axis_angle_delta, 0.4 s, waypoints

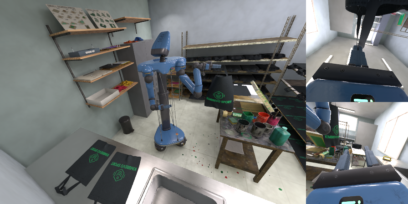R 436 -61 395, 55 80 24, 71 -60 37, 46. L 469 459 761, 62 79 -4, -79 62 0, 2. Base. Camera 1450 -346 1116, -85 9 -52, 18 98 -13

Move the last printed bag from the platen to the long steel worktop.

right position: -0.1 0.1 0.0; rotation: -0.87 0.44 -0.22 0.5
left position: -0.1 0.2 0.0; rotation: -0.37 0.04 0.93 0.7; gripper: 0.0
base: -2.0 -6.9 -7.8
